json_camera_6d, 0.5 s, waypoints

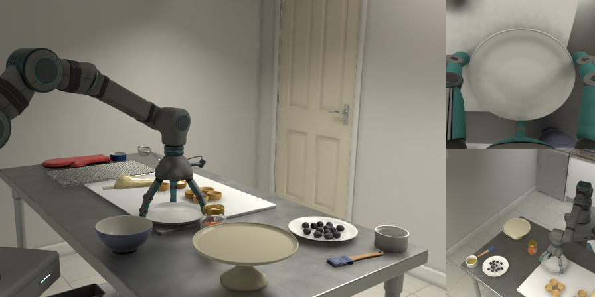R -152 195 1451, -2 98 19, 13 19 -97, 184, tips 0 -110 176, 95 55 176, -95 55 176. Camera 507, 1 -98 -19
{"arm": {"position": [-0.152, 0.195, 1.451], "rotation": [0.992, -0.007, 0.129, 0.128, 0.194, -0.973], "gripper": 0.184, "thumb": [0.000, -0.110, 0.176], "index": [0.095, 0.055, 0.176], "middle": [-0.095, 0.055, 0.176]}}

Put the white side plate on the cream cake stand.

{"arm": {"position": [-0.152, 0.196, 1.451], "rotation": [0.992, -0.007, 0.129, 0.128, 0.194, -0.973], "gripper": 0.178, "thumb": [0.000, -0.096, 0.181], "index": [0.067, 0.038, 0.185], "middle": [-0.067, 0.039, 0.185]}}
